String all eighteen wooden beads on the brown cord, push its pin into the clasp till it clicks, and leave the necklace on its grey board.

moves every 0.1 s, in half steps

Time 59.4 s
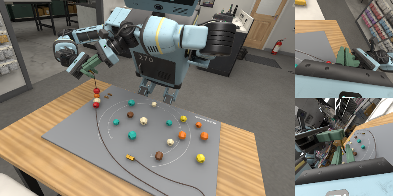C534 R454583401574500433449564443007e385581510 L445573397424559474452475584003e558531382

hold
hold
L500500500500500500514
hold
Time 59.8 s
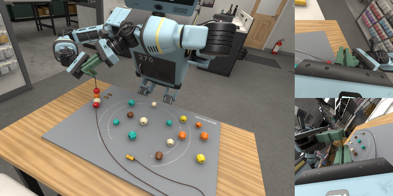C534 R454583401574500433449564443004e385581510 L445573397424559473452475584013e558531382

hold
hold
L505494502500500500530
L522482509
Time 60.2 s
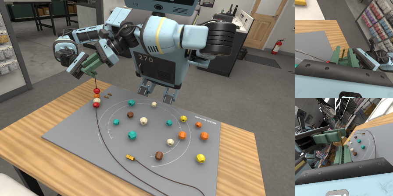C534 R454583401574500433449564443004e385581510 L446573397424559474451475584031e558530382

L545480513505498496500e537474501
L569498519516492486500e544470503
L582522521525486474500
L583544518532480465500
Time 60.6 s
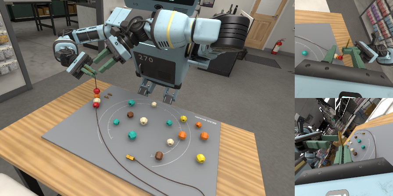C534 R454583401574500433449564443004e385581510 L460573401432569476444472578047e567525382

L580560515534476460500
L578570516535474457500e506502498
L576574515533474456500
L573572514530472455500
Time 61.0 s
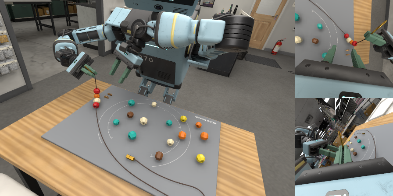C534 R454583401574500433449564443004e385581510 L476587403460591486423475558047e569526382

L569576513528470454500
L562578511523470453500
L555578510519474459500e471524496
L537566508512482474500
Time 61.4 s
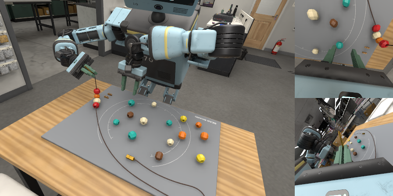C534 R454583401574500433449564443004e385581510 L490604406494600498407495536047e564532380

L521548505504490488500
L509526501
L502510499
R500500500
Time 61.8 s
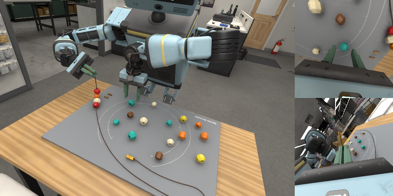C534 R454583401574500433449564443004e385581510 L493610406500600500405500532047e562535380

hold
hold
hold
L498520501500502500500
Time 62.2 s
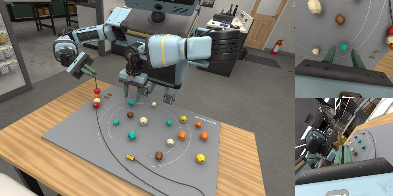C534 R454583401574500433449564443004e385581510 L493611406500600500405500532047e562535380

L496538499500504500500
L496538499500506500500
L497528499
L500518500500502500500
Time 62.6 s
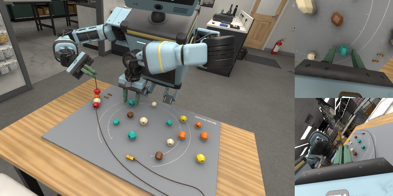C534 R454584401574500433449564443004e385581510 L492618406500600500406500535047e560539379

L500510500500500500460
L500504500500500500460
L500502500500500500460
L500500500500500500470
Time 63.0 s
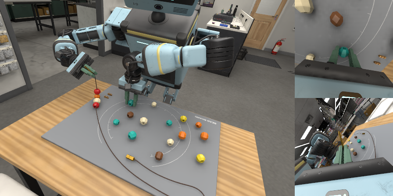C534 R454583401574500433449564443004e385581510 L492619406500600500406500535029e560540379

L500496500
L497474499
L490448497498504505500e509466507
R500500500 L476424492494512517500
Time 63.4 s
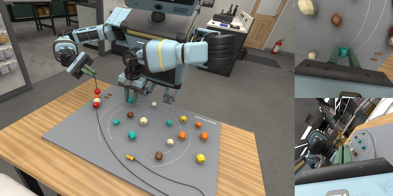C534 R454584401574500433449564443004e385581510 L491614406498600499407499536029e561537379

L464412490488520530500
L457410486483524536500
L450412486480524539500
L443414485477524541500e526472507
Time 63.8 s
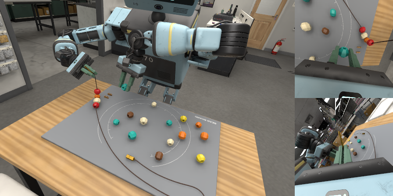C534 R454583401574500433449564443004e385581509 L482594403472595490417481553029e568529380

L441416483474524539500e521470510
L436418483473524537500e513482506
L431420481471522538500e504488505
L426426478470522539500e495494504
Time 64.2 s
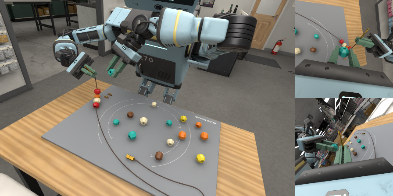C534 R454584401574500433449564443004e385581509 L468576400443580480435472571029e570525382

L420434478469520537500e484496504
L413452477474514529500
L408472476482508520500
L425496481491504512500
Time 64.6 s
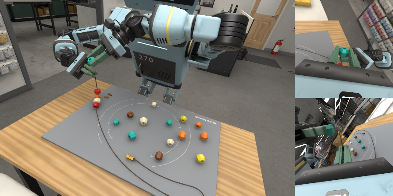C534 R454583401574500433449564443004e385581509 L449565395425561474450475583029e563525383

L448514487498502505500
L473516491
hold
L498502501
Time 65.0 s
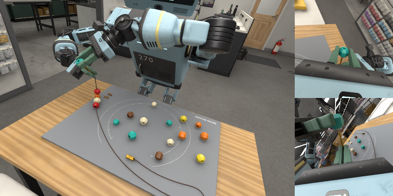C534 R454584401574500433449564443004e385581509 L442567393424559474452475584029e557529383

hold
L500502500
hold
hold
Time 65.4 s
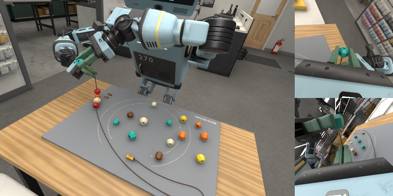C534 R454584401574500433449564443004e385581509 L442567393424559474452474584029e557529383

hold
L503502501
L503506503
L507510506
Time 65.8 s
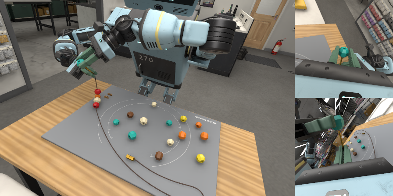C534 R454584401574500433449564443004e385581509 L442568393424559474452474584029e557529383

L508514510e502500499
L510518511e502500499
L510518511
L508516510
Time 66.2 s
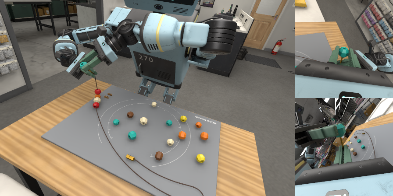C534 R454583401574500433449564443004e385581510 L445571396424559474452475584029e558530383

L504510505500500500513
hold
hold
hold
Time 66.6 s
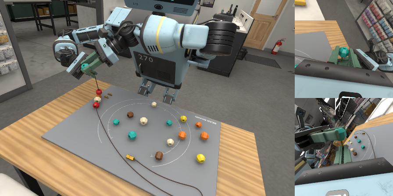C534 R454584401574500433449564443004e385581509 L445573396424559474452475584029e558530382

hold
hold
hold
hold
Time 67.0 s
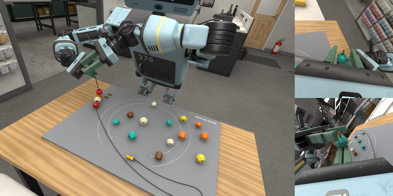C534 R454584401574500433449564443004e385581509 L445572396424559474452475584042e558530382

L500500500500500500460
L500500500500500500460
L500500500500500500460
hold
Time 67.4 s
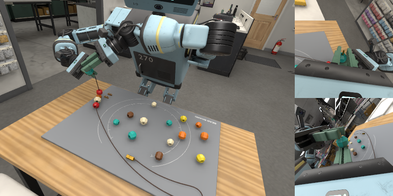C534 R454584401574500433449564443004e385581509 L445572396424559474452475584011e558530382

hold
hold
R500500500500500500540
R500500500500500500540
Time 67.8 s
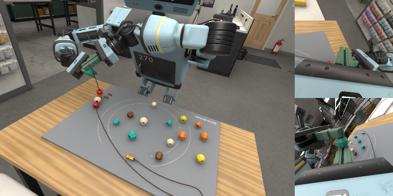C534 R454584401574500433449564443012e385581509 L445572396424559474452475584003e558530382

R500500500500500500540
R500500500500500500540
R500500500500500500528
hold
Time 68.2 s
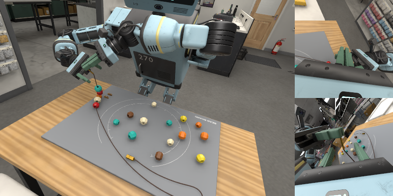C534 R454584401574500433449564443069e385581509 L445572396424559474452475584003e558530382

hold
hold
hold
hold
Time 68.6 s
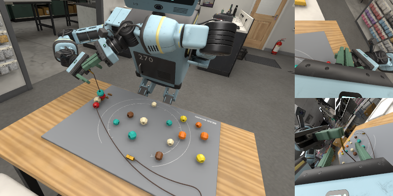C534 R454584401574500433449564443069e385581509 L445572396424559474452475584003e558530382

hold
hold
R500500500500500500460
R500500500500500500460
R500500500500500500460
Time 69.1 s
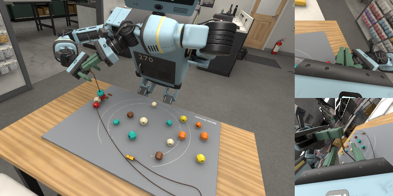C534 R454584401574500433449564443040e385581509 L445572396424559474452475584003e558530382

R500500500500500500460
R500500500500500500467
hold
hold
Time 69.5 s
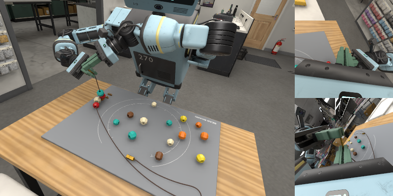C534 R454584401574500433449564443004e385581509 L445572396424559474452475584003e558530382

hold
L500500500500500500514
hold
hold
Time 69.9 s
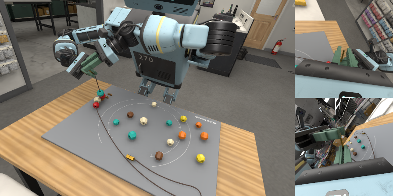C534 R454584401574500433449564443004e385581509 L445572396424559474452475584017e558530382

hold
L508496504500500500524
L524482508
L543480506498502494500
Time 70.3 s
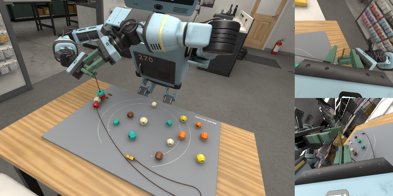C534 R454584401574500433449564443004e385581510 L449570397424559474452475584041e560529382

L557500492492512479500
L561524475485522465500e543470506
L556542467484530457500
L548552463485534452500
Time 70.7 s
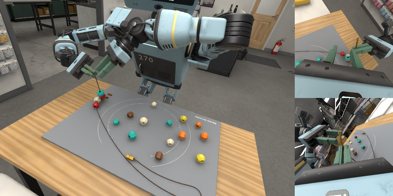C534 R454583401574500433449564443004e385581509 L461576392438575479464496593041e568524383

L543558461486538450500
L541560461490542450500
L538560465493544451500
L536560465495544453500
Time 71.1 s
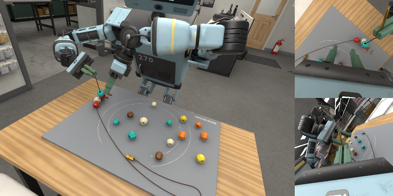C534 R454584401574500433449564443004e385581509 L470589383464592488496511599041e566528381

L534560466499546456500
L534564466501548457500
L533566469504548458500e457536499
L528564473506542464500e456534501
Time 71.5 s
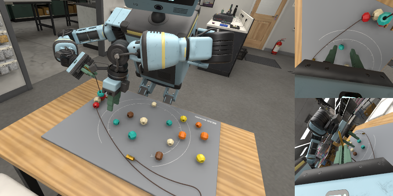C534 R454584401574500433449564443004e385581509 L477603376492600498534505594041e558536380

L518558480506528476500e470532500
L510546488503514490500
L506526493501506496500
hold
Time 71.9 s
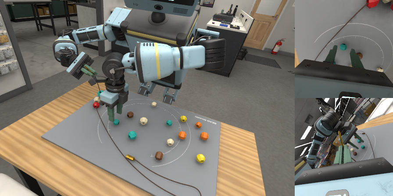C534 R454584401574500433449564443004e385581509 L479611373501600500543499590041e554542380

L498500501
hold
hold
L499520498499496503500
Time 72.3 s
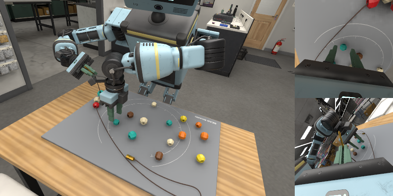C534 R454583401574500433449564443004e385581509 L479612373500600500543500590041e554542380

L499538498
L500538500500496500500
L500526500
L500516500500498500500
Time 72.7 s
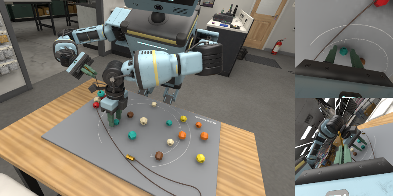C534 R454584401574500433449564443004e385581509 L479619373500600500540500591041e553546379

R500500500 L500510500500498500460
L500506500500498500460
L500502500500500500461
hold
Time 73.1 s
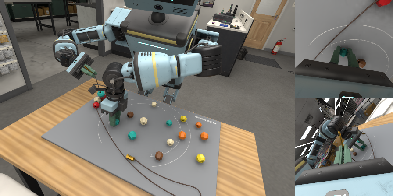C534 R454584401574500433449564443004e385581509 L479620373500600500540500592023e553547379

L500494500
L497474503499498503500
L492448507498492505500e506466504
L485430512495478517500e520454503
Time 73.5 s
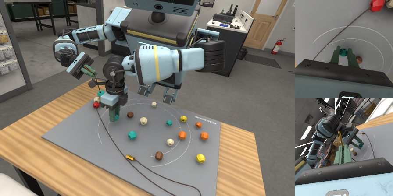C534 R454583401574500433449564443004e385581509 L477612374496600498535503594023e554543380

L476422517492464531500e539452501
R503500501 L472422523493458539500e545456501
R505498502 L468422524496456542500e542456504
R506500504 L465426528501458542500e537456508
